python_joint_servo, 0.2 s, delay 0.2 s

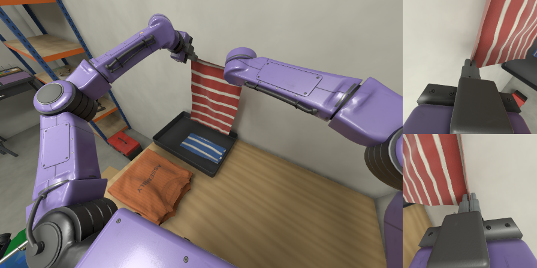R joints 124 -3 69 65 -93 -65 11, 689 94 1310, 90 10 -42, 43 -8 90, 6. L joints 119 49 80 72 -71 -63 -58, 729 313 1324, 80 -15 -59, -58 11 -81, 2. Torso joints 831. Base. Head 22 48. Camera 123 30 1545, 62 25 -74, 38 -93 0
right.servo_j([2.169, -0.048, 1.197, 1.133, -1.630, -1.143, 0.192])
right.gripper.move(0.006)
left.servo_j([2.071, 0.850, 1.390, 1.254, -1.246, -1.102, -1.005])
left.gripper.move(0.002)
torso.move(0.831)
base.move(0.000, 0.000, 0.000)
head.move(0.385, 0.838)

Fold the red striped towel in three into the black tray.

right.servo_j([2.169, -0.048, 1.191, 1.140, -1.634, -1.140, 0.200])
right.gripper.move(0.005)
left.servo_j([2.063, 0.858, 1.399, 1.266, -1.258, -1.101, -0.998])
left.gripper.move(0.000)
torso.move(0.790)
head.move(0.383, 0.837)
